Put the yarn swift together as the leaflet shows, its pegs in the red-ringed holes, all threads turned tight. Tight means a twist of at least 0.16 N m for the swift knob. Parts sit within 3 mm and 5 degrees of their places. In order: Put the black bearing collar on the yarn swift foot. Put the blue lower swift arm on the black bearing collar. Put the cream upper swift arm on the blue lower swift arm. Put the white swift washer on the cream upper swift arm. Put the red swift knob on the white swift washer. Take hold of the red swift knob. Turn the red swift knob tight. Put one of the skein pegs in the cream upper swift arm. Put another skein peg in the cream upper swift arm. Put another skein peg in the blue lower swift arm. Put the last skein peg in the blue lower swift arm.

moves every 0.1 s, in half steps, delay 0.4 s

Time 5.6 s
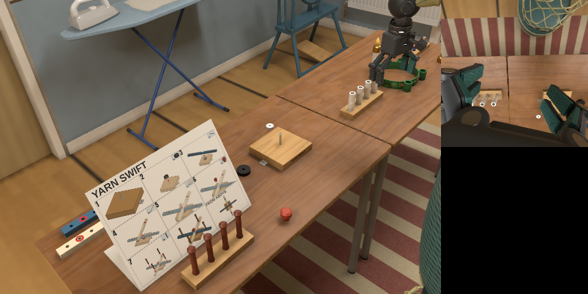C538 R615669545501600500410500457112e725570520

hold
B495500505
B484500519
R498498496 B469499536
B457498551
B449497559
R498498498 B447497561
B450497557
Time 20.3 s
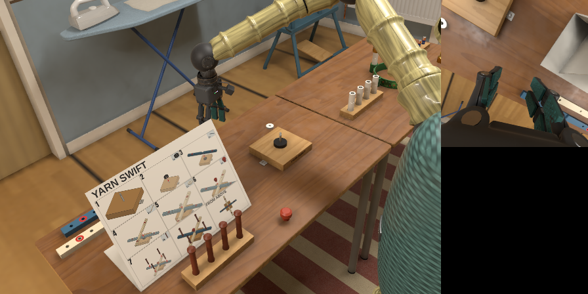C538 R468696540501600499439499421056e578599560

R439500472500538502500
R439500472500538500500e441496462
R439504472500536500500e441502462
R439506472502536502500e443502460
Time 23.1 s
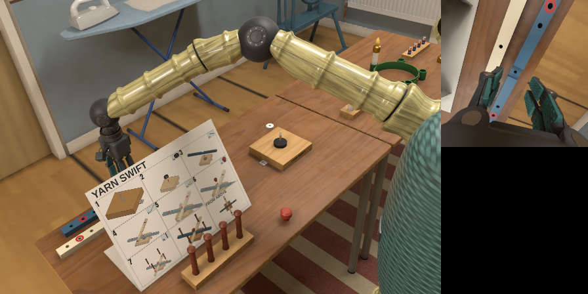C538 R398718503501600500425501567054e509615507

R502506500
hold
R500500500
hold
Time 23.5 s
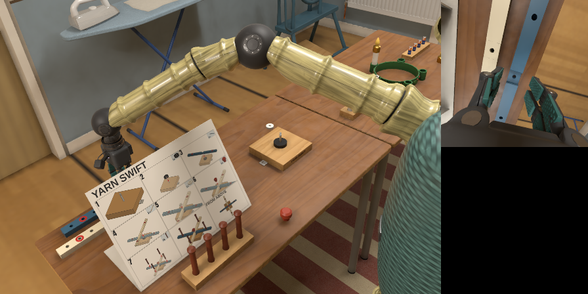C538 R398724502500600500433501574054e508617507

hold
hold
R500522498502500500500
R500544498
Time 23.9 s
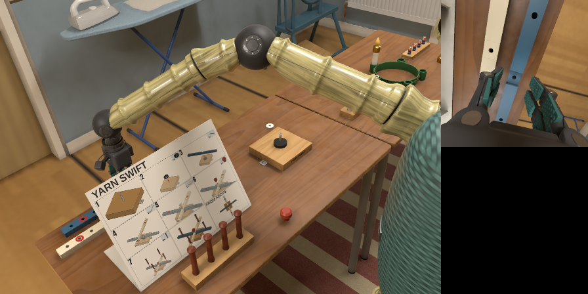C538 R398725502500600500433500574054e508618507

R500548498
R500532500500500500500
R502516500
hold
hold
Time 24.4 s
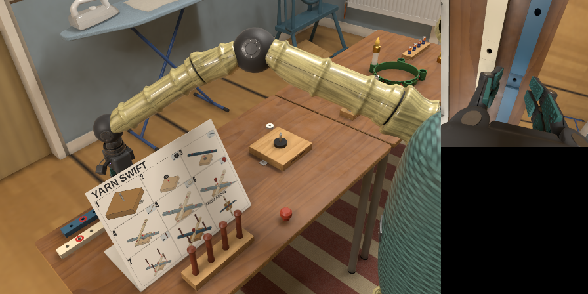C538 R398732502500600500433500574054e506621506

R500498500500500500460
R500498498500500500460
R500500498500500500460
R500500500500500500467
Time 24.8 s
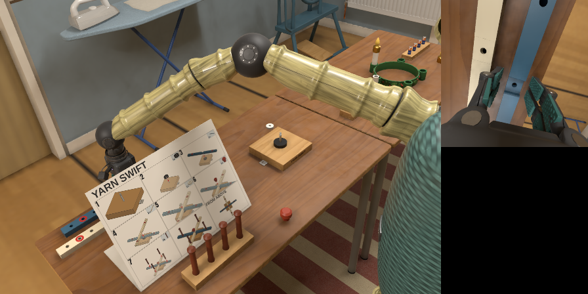C538 R398734502501600500433500574054e506622506

hold
hold
hold
hold
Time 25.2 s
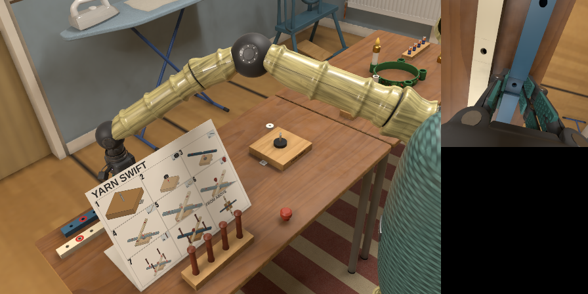C538 R398734502501600500433500574029e506622505

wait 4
R502472500e508486506
R506440500e516466509
R516410503e528442509
R530400503e538428513
R546400507e549418520
R562410512e559416524
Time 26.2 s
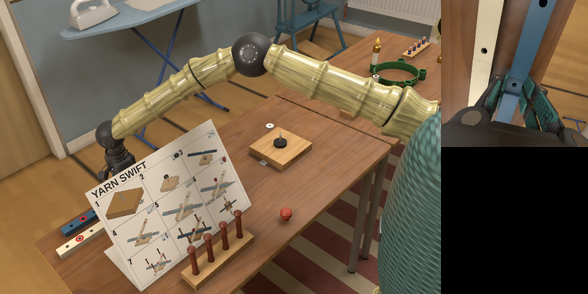C538 R398731502500600500433500574029e507619507

R576420514e569416530
R586430513e575420532
R592440517500498498500e579426533
R593444521e581434533
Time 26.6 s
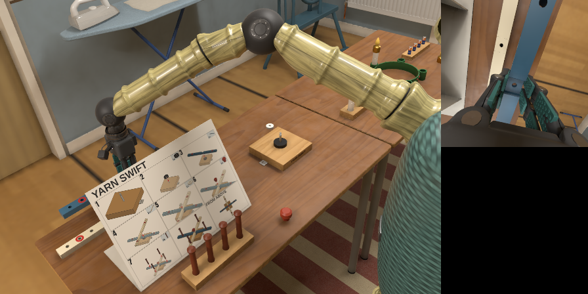C538 R406710504500600501433499574029e518601511

R593444523e583440533
R593444525e585444531
R591444529e587450531
R589442533e589456531
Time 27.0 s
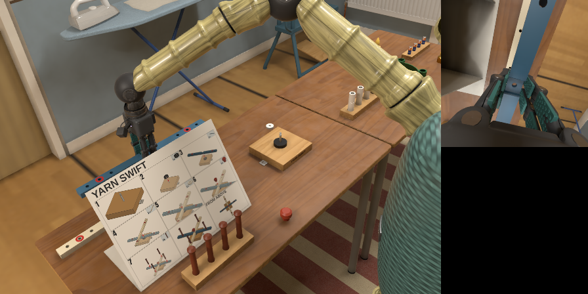C538 R427694508500600501432499574029e536584518

R587442535e591460529
R587442539e591466527
R587442541e593470527
R585444541e593476525
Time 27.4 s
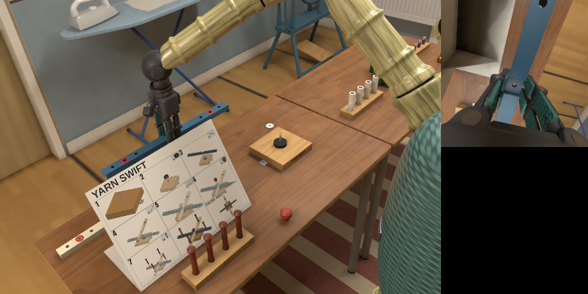C538 R447682515500600501432499574029e556572525

R585446541500498498500e593480523
R589448541e597484523
R591450539e599488521
R595456539e601494519
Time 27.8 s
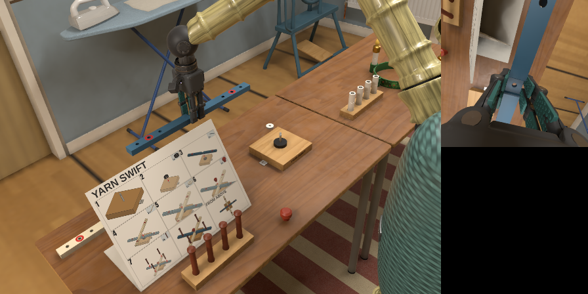C538 R466669524500600501432499574029e577565532

R595462539e601498519
R593468535e598502517
R573478524e574504512
R550488516e548504506
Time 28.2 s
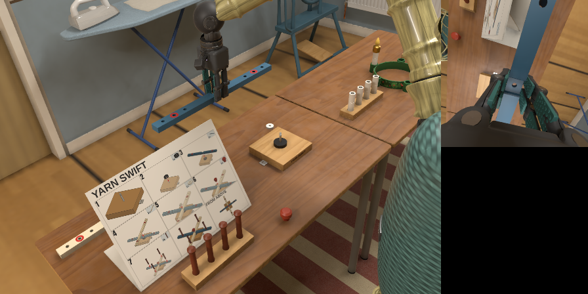C538 R483660532500600501432499573029e600563537

R536494511e537516517
R536494509e544556555
R538492511e549588584
R541498517500500500500e549604588
